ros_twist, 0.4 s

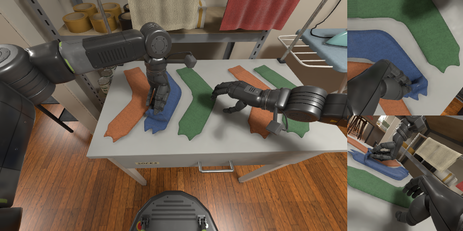R 474 -173 864, 29 35 -89, 58 68 45, 47, tips 15 16 125, 21 78 125, 4 78 125, -12 78 122, -28 80 110. L 445 56 861, -67 27 -70, -64 27 72, 0, tips 16 -40 125, 22 -52 126, 5 -50 125, -13 -47 122, -28 -49 109. Base. Head 0 46. Camera 155 -2 1250, 57 0 -82, 0 -100 0

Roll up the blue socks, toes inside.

right_twist: {linear: {x: 0.000, y: 0.000, z: 0.000}, angular: {x: 0.00, y: 0.00, z: 0.00}}
right_gripper: {position: 0.047}
right_thumb: {thumb_x: 0.000, thumb_y: 0.000, thumb_z: 0.000}
right_index: {index_x: 0.000, index_y: 0.000, index_z: 0.000}
right_middle: {middle_x: 0.000, middle_y: 0.000, middle_z: 0.000}
right_ring: {ring_x: 0.000, ring_y: 0.000, ring_z: 0.000}
right_little: {little_x: 0.000, little_y: 0.000, little_z: 0.000}
left_twist: {linear: {x: -0.024, y: 0.009, z: 0.002}, angular: {x: -0.18, y: -0.46, z: 0.02}}
left_gripper: {position: 0.000}
left_thumb: {thumb_x: 0.000, thumb_y: 0.000, thumb_z: 0.000}
left_index: {index_x: 0.000, index_y: 0.000, index_z: 0.000}
left_middle: {middle_x: 0.000, middle_y: 0.000, middle_z: 0.000}
left_ring: {ring_x: 0.000, ring_y: 0.000, ring_z: 0.000}
left_little: {little_x: 0.000, little_y: 0.000, little_z: 0.000}
cmd_vel: {linear: {x: 0.000, y: 0.000}, angular: {z: 0.000}}
head: {pan: 0.00, tilt: 0.00}
